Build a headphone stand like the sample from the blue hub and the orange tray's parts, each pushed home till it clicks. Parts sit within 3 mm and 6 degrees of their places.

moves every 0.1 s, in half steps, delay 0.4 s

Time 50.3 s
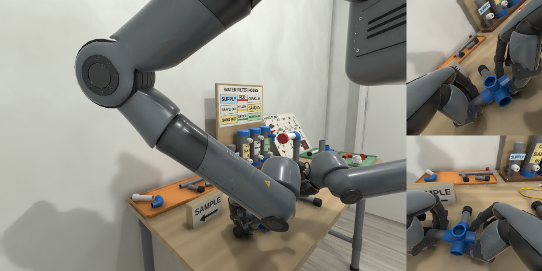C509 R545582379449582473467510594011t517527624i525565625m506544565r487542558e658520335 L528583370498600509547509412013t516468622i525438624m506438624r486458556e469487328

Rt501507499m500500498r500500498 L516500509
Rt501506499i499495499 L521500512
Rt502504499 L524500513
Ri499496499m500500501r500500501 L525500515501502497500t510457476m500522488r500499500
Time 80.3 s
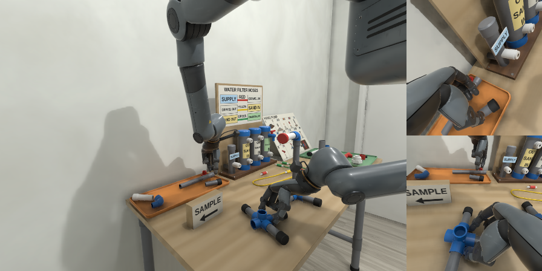C509 R546581379454587481476509597017t517523623i526569625m506544574r487540566e657521333 L510569448504600492523492403034t516479623i526428625m506428625r487460567e494448378

Rt501505499i500493498 L498538497506498501500e487550482
R500504500t502515497i499484495m500500497r500500497 L499530498e495540489
Rt502518495i499482493 L502524499e497532492
R502504499i499484494m500500497r500500497 L502514499e497520492
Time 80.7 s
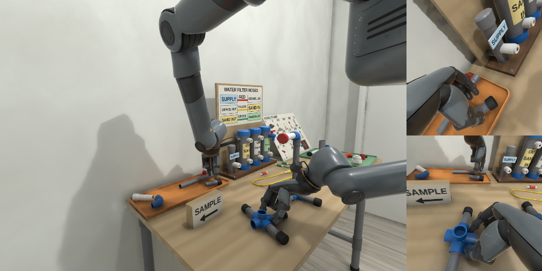C509 R546581379454587481476509597012t517526623i525565625m506544574r487540566e657521333 L510576447502600499525499403034t516479623i526428625m506428625r487460567e489458373

Ri499484494m500500497r500500497 L500508500e498510494
Ri499485495m500500497r500500497
Rt501514496i499486495m500500497r500500497
Rt501512497i499488496m500500497r500500497
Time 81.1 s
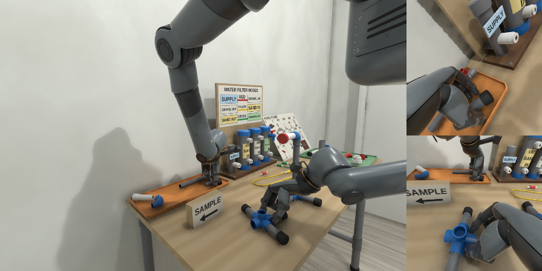C509 R546581379454586481476509597009t517528623i525562624m506544572r487540564e657521333 L510582447502600500525500403034t516479623i526428625m506428625r487460567e488465371

Rt501510498i499490497m500500497
Rt501508498i500492498m500500497r500501498 Lt500497500i500505500m500505500
Rt501507498i500493498m500500497r500501498 Lt500496500m500506500
Rt501506499i500494499m500501498 Li499506500m500506499
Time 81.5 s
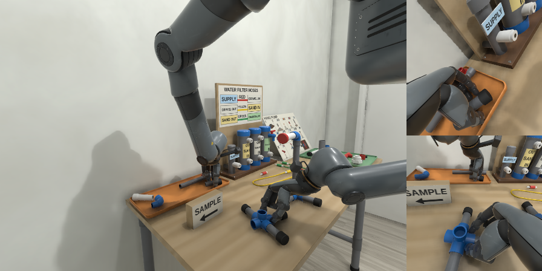C509 R546581379454586481476509597009t517528623i525562624m506544568r487540560e657521333 L510582447502600500525500403034t516478623i526428625m506428625r487460567e488466371

Rt500505499i499495499r500501499 Lt500496500i499506500m500506499
Lt500496500i499506500m500506500
Rt500504499i500496499m500500501r500501501 Lt500496500i499506500
Rt500503499i500497499m500499502r500500502 Lt500496500i499506500m500505500
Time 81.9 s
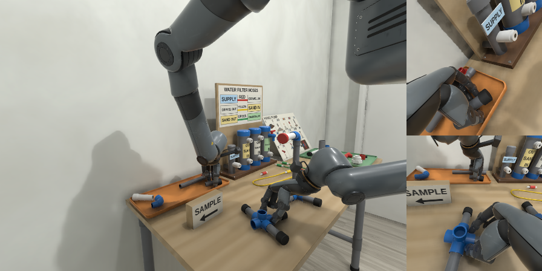C509 R546581379454586481476509597010t517527623i525563625m506544564r487541557e657521333 L510582447502600500525500403026t516475623i525433625m506433625r487460567e488466371

Rt500502500i500498500m500499503r500500503 Lt501496499i500503499m500503499
Rm500499504r500499503 Lt503477492i499511495m500511494r500500498
Rt500506499i499495499 Lt505460482i498519491m500518490r500500497
Rt500504499i500496498m500500501 Lt507454475i498524489m500521488
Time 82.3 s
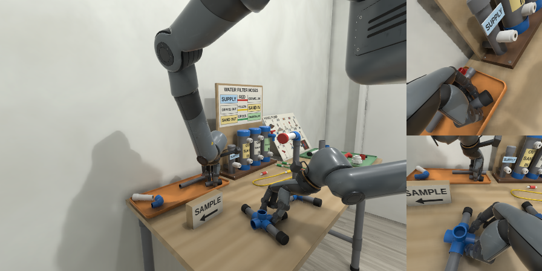C509 R546581379454586481476509597011t517527623i525563625m506545565r487542558e657521333 L510582447502600501525500403018t516473624i525439625m506438625r487460567e488466371

Ri500497499 Lr500500497
Rt500502500 Li498525489m500522488r500500497
Rt500505499i500495499 Lt507456476
Rt500509498i499491497m500500499r500500499 Li498526488r500500497
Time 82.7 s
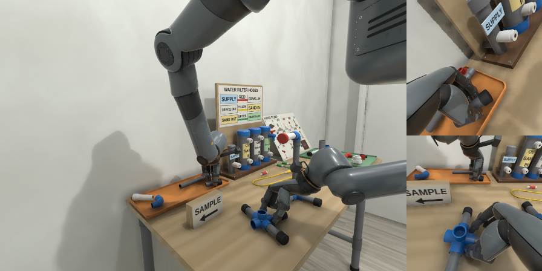C509 R546581379454586481476509597010t517527623i525564625m506544569r487541561e657521333 L510582447502600500525500403014t516470623i525440624m506440624r487460564e488466371

Rt500508498i499492498m500501498r500501498 L500498500
Rm500500497r500501497 L500490500
Rm500500497 L502478499500502500500r500499498
Rt501506499i500494498m500501498r500501498 L501460494500506500500
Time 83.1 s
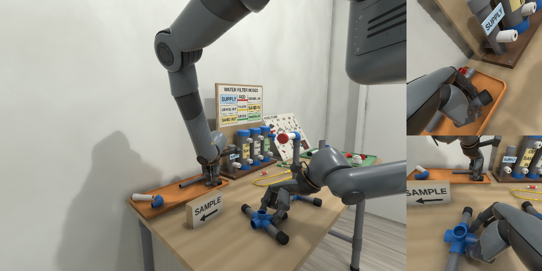C509 R546581379454586481476509597010t517527623i525563625m506544568r487541560e657521333 L510582447502600500525500403013t516470623i525440625m506440624r487460560e488466371

Rt501505499m500501499 L501444487501514502500e464464476
Rt501504499i500496499m500500501r500500501 L501436477501526502500r500499499e455456463
Rt500505499i500495499 L504436468500538500500e455450456
Rt500508498i499492498 L506446459502548499500e456458450
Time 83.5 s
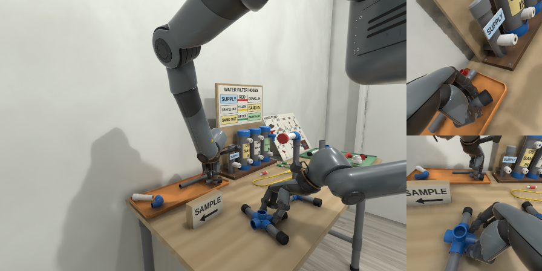C509 R546581379454586481476509597010t517527623i525563625m506544565r487542558e657521333 L510577446502600501523500403013t516470623i525440625m506440624r487459558e486461370

Rm500500499r500500499 L507460451502556499500r500499499e455478446
Ri499493498 L508472448500558500500
Rt500507499 L506478449500558500500
Rt500506499 L505482448500558500500
